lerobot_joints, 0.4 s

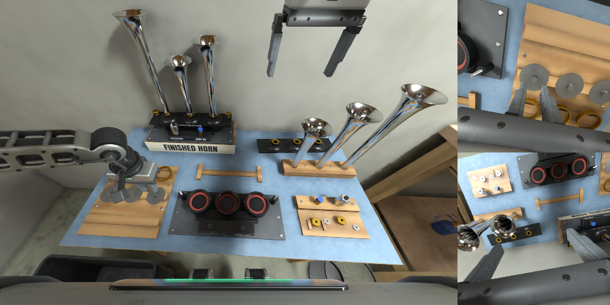R joints 123 34 -102 91 -62 97 -124, 442 -146 383, 0 0 -100, 0 100 0, 110. L joints 85 64 -114 123 -108 68 -120, 331 255 66, 0 0 -100, 5 100 0, 24. Torso joints 463. Base. Head 0 52. Camera 116 0 521, 62 0 -78, 0 -100 0
{"right_j1.pos": 123.4, "right_j2.pos": 33.9, "right_j3.pos": -101.8, "right_j4.pos": 90.8, "right_j5.pos": -62.4, "right_j6.pos": 97.1, "right_j7.pos": -124.2, "right_grip.pos": 100, "left_j1.pos": 85.1, "left_j2.pos": 64.2, "left_j3.pos": -113.6, "left_j4.pos": 123.4, "left_j5.pos": -108.2, "left_j6.pos": 68.2, "left_j7.pos": -119.5, "left_grip.pos": 21, "t1.pos": 462.7, "forward.pos": 0.0, "left.pos": 0.0, "turn_left.pos": 0.0, "pan.pos": 0.0, "tilt.pos": 51.6}

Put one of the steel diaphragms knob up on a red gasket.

{"right_j1.pos": 123.4, "right_j2.pos": 33.9, "right_j3.pos": -101.8, "right_j4.pos": 90.8, "right_j5.pos": -62.4, "right_j6.pos": 97.1, "right_j7.pos": -124.2, "right_grip.pos": 100, "left_j1.pos": 84.7, "left_j2.pos": 64.3, "left_j3.pos": -113.7, "left_j4.pos": 123.1, "left_j5.pos": -108.4, "left_j6.pos": 67.9, "left_j7.pos": -119.8, "left_grip.pos": 21, "t1.pos": 462.7, "forward.pos": 0.0, "left.pos": 0.0, "turn_left.pos": 0.0, "pan.pos": 0.0, "tilt.pos": 51.5}
